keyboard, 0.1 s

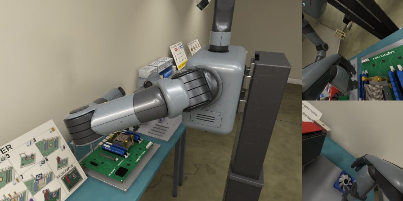R -83 648 1332, 0 100 -1, -89 0 45, 76, tips 17 0 123, 28 93 125, 6 93 125, -13 41 67. L -102 580 899, -5 90 43, -99 1 -14, 18, tips 17 -30 124, 25 -64 124, 6 -64 125, -13 -41 66. Base. Camera 702, 0 43 90, 100 0 0

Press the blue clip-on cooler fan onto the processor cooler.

L> r5 x1
